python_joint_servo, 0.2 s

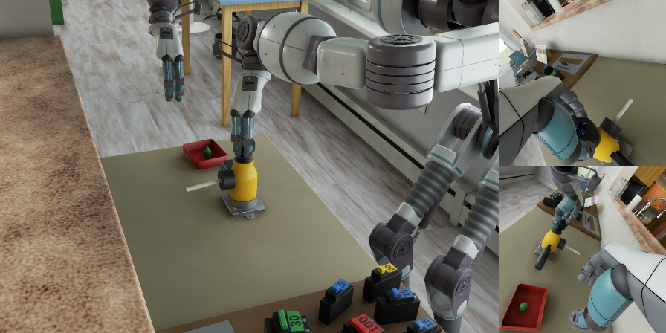R joints 7 126 -15 101 2 41 78, 607 -512 212, 3 5 -100, 50 86 6, 55, tips 21 20 153, 34 96 155, 9 96 155. L joints 119 -4 -98 97 69 -113 145, 601 -220 175, -1 0 -100, -68 -73 0, 42, tips 21 -24 153, 30 -87 154, 6 -86 155. Torso joints 405. Base. Camera 1365 725 813, -55 -67 -50, -78 63 3
right.servo_j([0.120, 2.197, -0.265, 1.761, 0.030, 0.722, 1.360])
right.gripper.move(0.055)
right.move_thumb(0.021, 0.020, 0.153)
right.move_index(0.034, 0.096, 0.155)
right.move_middle(0.009, 0.096, 0.155)
left.servo_j([2.084, -0.064, -1.709, 1.691, 1.197, -1.976, 2.522])
left.gripper.move(0.042)
left.move_thumb(0.021, -0.024, 0.153)
left.move_index(0.030, -0.087, 0.154)
left.move_middle(0.006, -0.086, 0.155)
torso.move(0.405)
base.move(0.000, 0.000, 0.000)

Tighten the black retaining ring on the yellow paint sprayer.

left.servo_j([2.065, -0.080, -1.702, 1.652, 1.227, -2.011, 2.594])
left.gripper.move(0.027)
left.move_thumb(0.023, -0.048, 0.148)
left.move_index(0.029, -0.071, 0.150)
left.move_middle(0.006, -0.077, 0.152)
